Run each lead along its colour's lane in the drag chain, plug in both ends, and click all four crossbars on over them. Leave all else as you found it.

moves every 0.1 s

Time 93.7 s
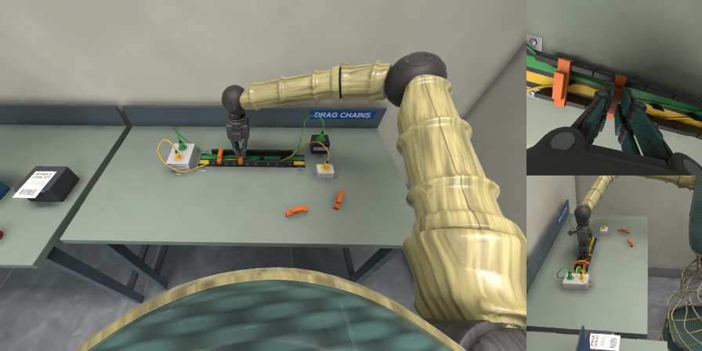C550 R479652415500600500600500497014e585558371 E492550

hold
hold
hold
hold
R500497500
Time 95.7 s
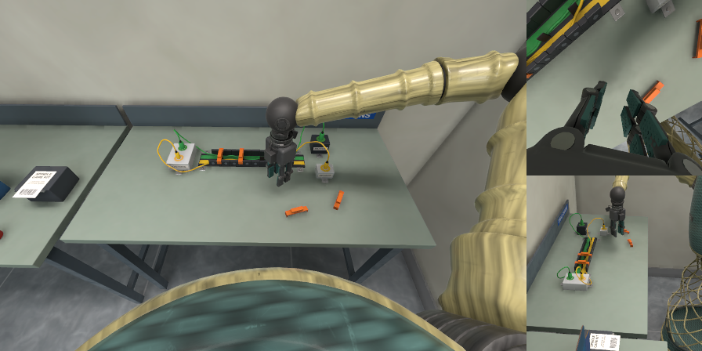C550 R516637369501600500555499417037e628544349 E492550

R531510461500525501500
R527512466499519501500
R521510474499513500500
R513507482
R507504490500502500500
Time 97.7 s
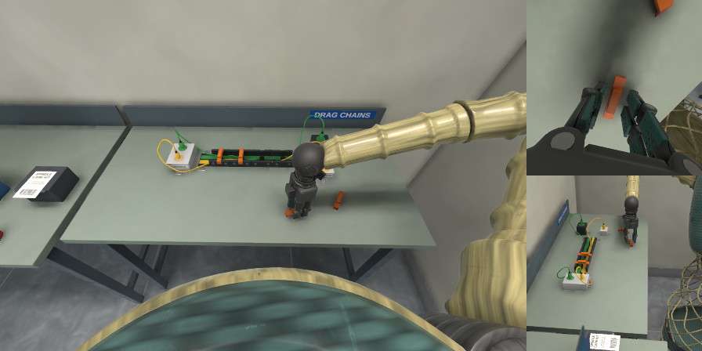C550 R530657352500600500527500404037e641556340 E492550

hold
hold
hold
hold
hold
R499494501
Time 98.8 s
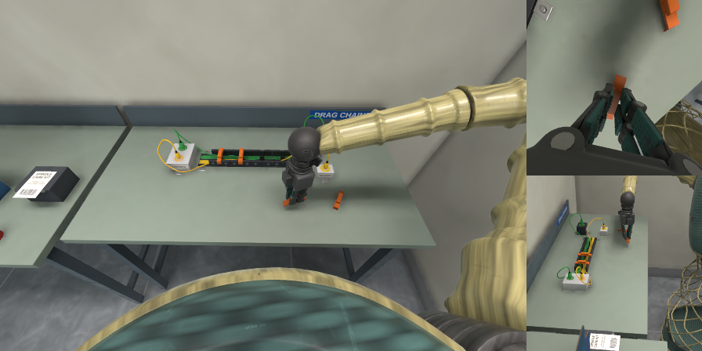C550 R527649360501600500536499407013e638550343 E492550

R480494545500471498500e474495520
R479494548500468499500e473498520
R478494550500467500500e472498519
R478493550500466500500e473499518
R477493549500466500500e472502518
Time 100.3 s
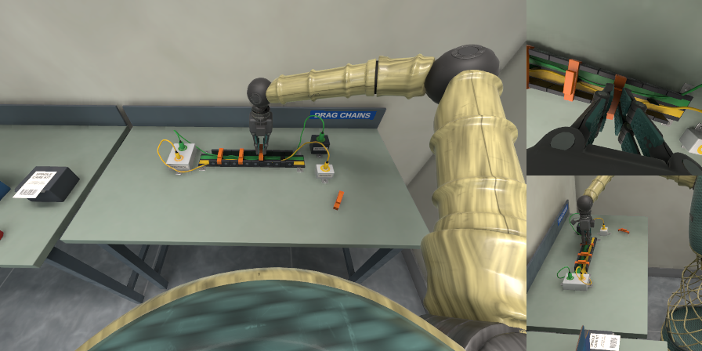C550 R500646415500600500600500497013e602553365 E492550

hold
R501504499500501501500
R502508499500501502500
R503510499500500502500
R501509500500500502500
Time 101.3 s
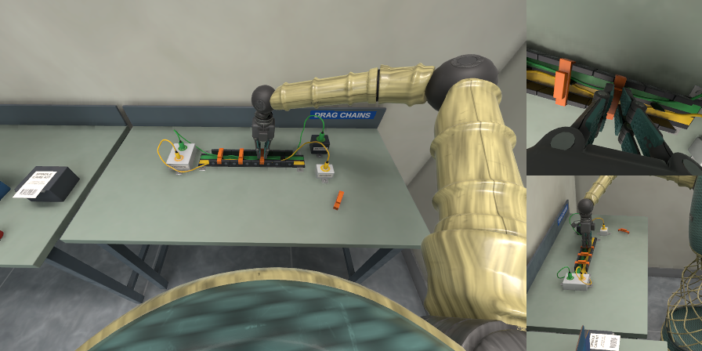C550 R501652415497600500600503496013e605557364 E492550

R503504499500500498500
R502504499500500497500
R501505499500500496500
R500510499
R500514499499500499500
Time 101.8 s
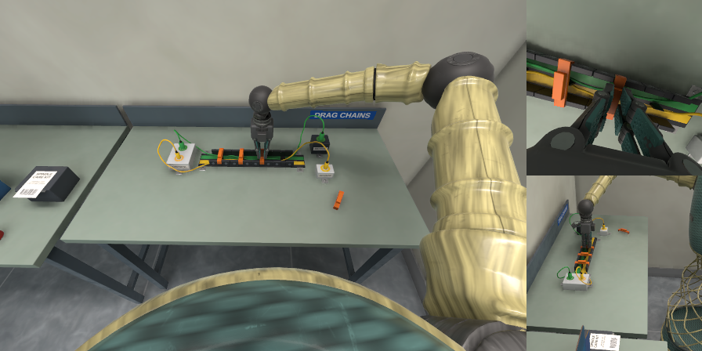C549 R501652416500600500600500496014e603556365 E492550

R500515499
R501514499
R501507499
R501499499
R501498499
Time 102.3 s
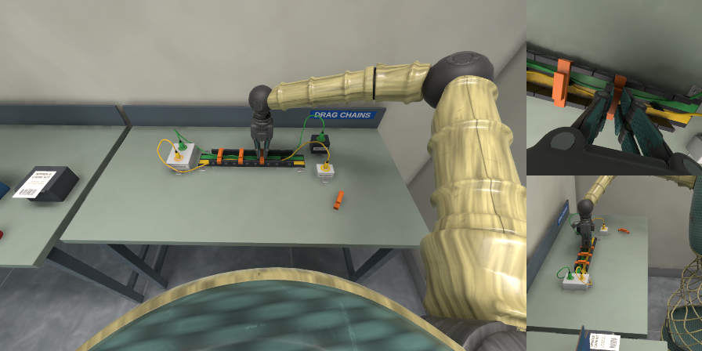C550 R501652415500600500600500496013e603556365 E492550

hold
hold
R500497499500500500523
hold
hold
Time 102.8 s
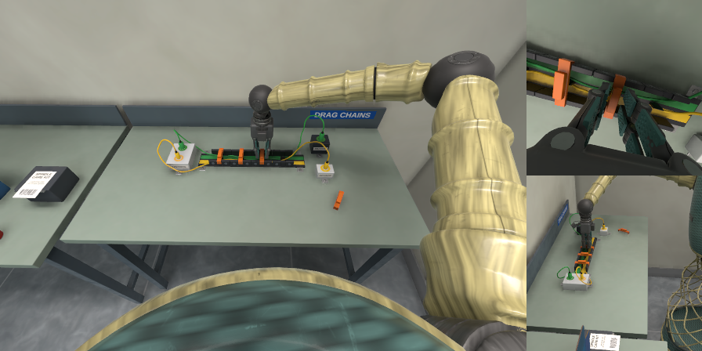C550 R501651415500600500600500496035e603556365 E492550

R500499499
hold
hold
R500497500
R500491500
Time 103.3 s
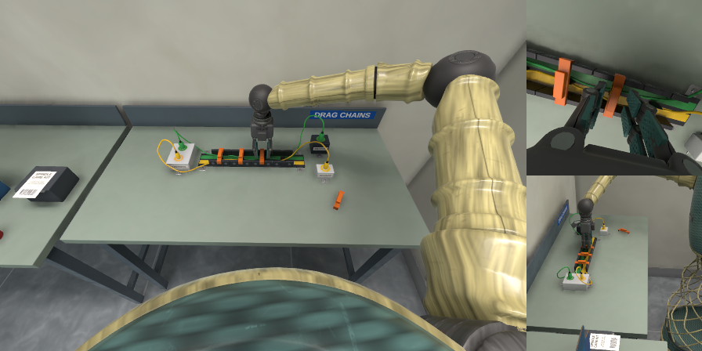C550 R501650415500600500600500496037e603555365 E492550

R502482498
R506473495
R515473489500501499500
R527482480500504499500
R537490473499507499500e538495480
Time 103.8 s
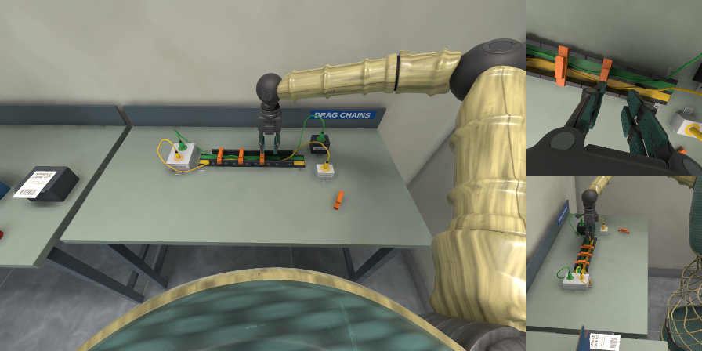C550 R510639408501600500600499493037e611549360 E492550

R543494468499508499500e543498476
R545495467499509499500e545497472
R544496466499510499500e544498470
R544496465499510499500e543502468
R546496466499510499500
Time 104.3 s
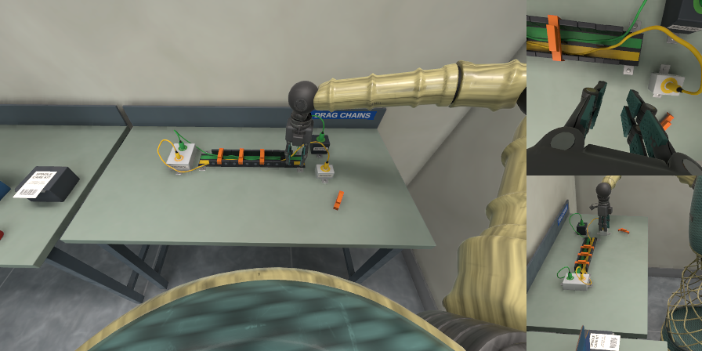C550 R533637390502600500597498475037e635548344 E492550

R546498466499511499500
R545500466500510500500
R544504466500510500500
R545506466500510501500
R543510468500509501500
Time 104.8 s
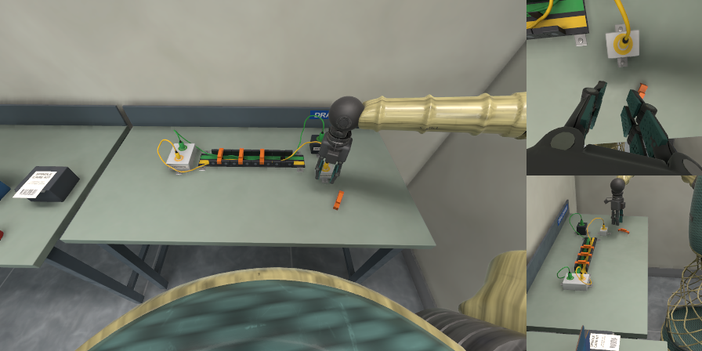C550 R555638374501600500591499459037e658553321 E492550

R538512471500507501500
R529511478499505500500
R518508485
R510504493
R503501497
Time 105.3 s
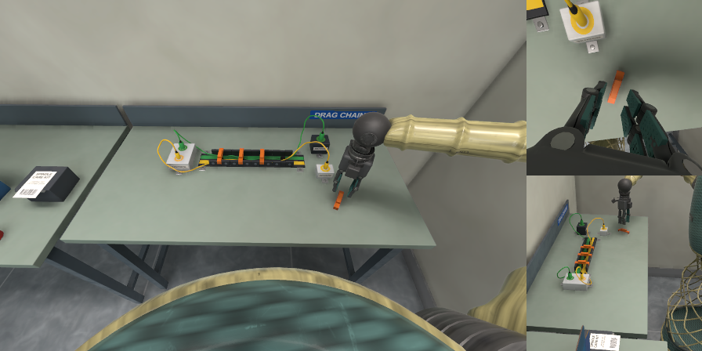C550 R569643363500600500588500452037e669560303 E492550

R500500499
hold
hold
R500503500
R500508500
R500516500e499508503
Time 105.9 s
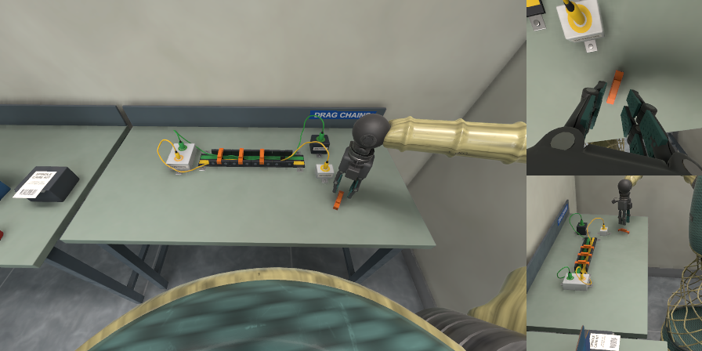C550 R569645363500600499588500453037e669560304 E492550

R501523500
R501524500
R500520500501500500500
R500515500
R500510500
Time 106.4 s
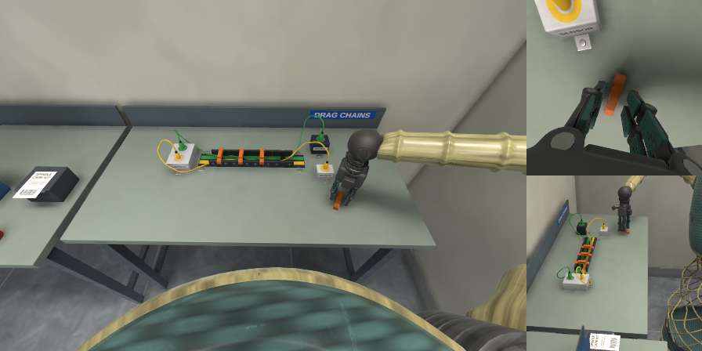C550 R569656363500600500588500453037e669564306 E492550

R500505500
hold
hold
R499499499500500500464
hold
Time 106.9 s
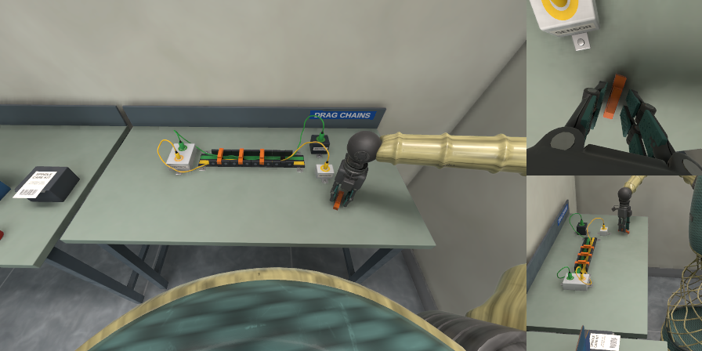C550 R569657363500600500588500453027e669564306 E492550

hold
hold
R500500500
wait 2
R499494500
R496488501
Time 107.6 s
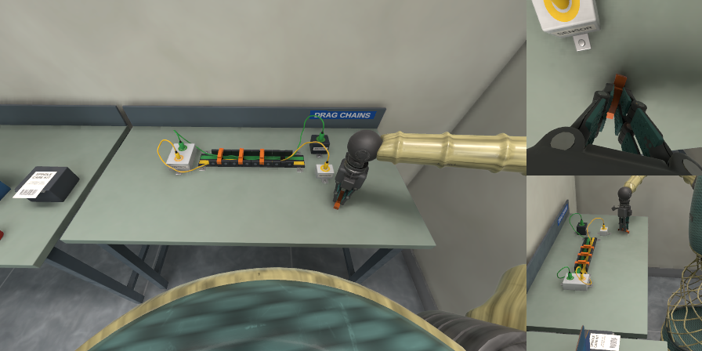C550 R569656363500600500588500453013e669564306 E492550

R487481504
R476478508500498499500
R462481513499494499500
R454488517499491499500
R451491521499489499500e460484550
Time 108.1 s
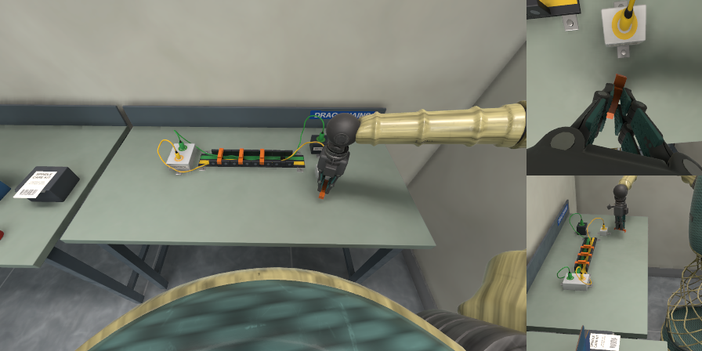C550 R552647370502600499592498461013e658556321 E492550

R452492525500489499500e459489547
R456492530500489500500e461491541
R459492535501488501500e461490536
R465494540501488501500e463493531
R470495544501489501500e466496527
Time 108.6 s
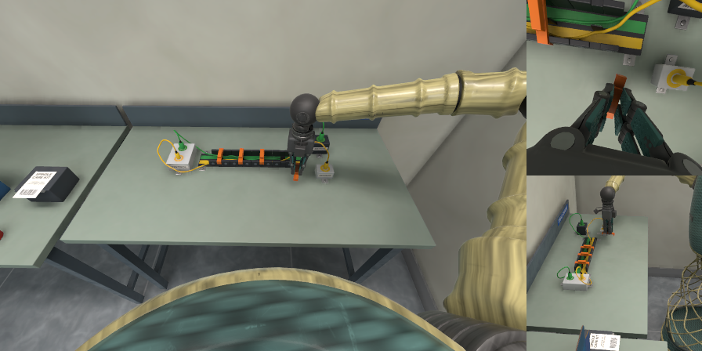C550 R530643389502600499598498482013e637550343 E492550

R476497548501489502500e472500522
R482499549501489502500e475503519
R486503545501492502500
R489507538501495501500
R493507527
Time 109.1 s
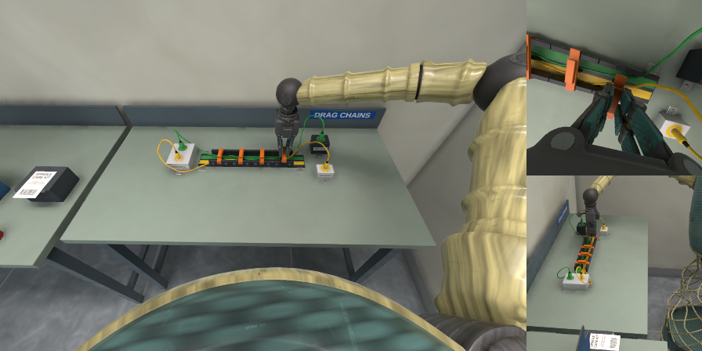C550 R521644411500600499600500497013e622552354 E492550

R496506517
hold
R501501502
hold
hold
R501503499500500501500
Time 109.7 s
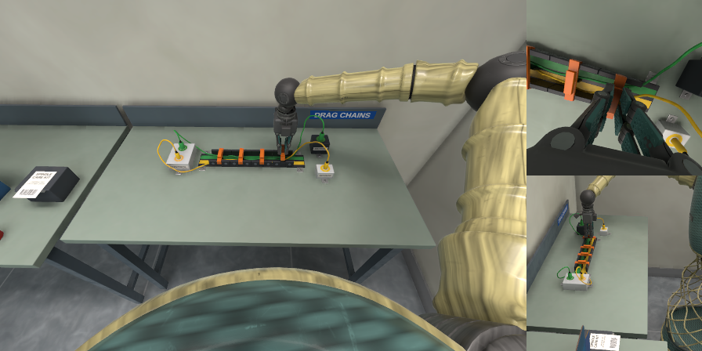C550 R521646414500600500600500497013e620553356 E492550

R502507499
R502509499501500502500
R500509500501500502500
R500509500500500502500
R500508500
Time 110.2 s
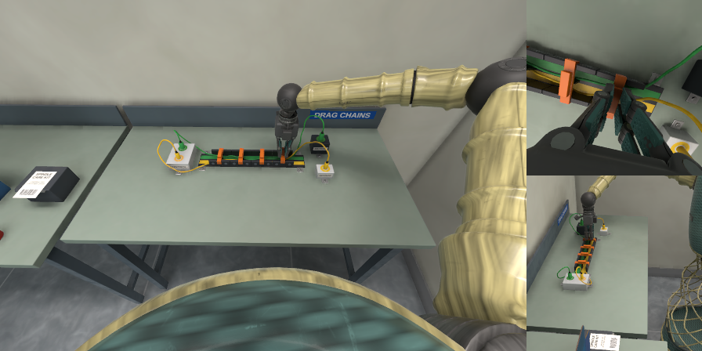C550 R522650414497600500600503497013e621555355 E492550

R501506500
R502504500
R502504500500500499500
R503504500500500498500
R502504500500500497500
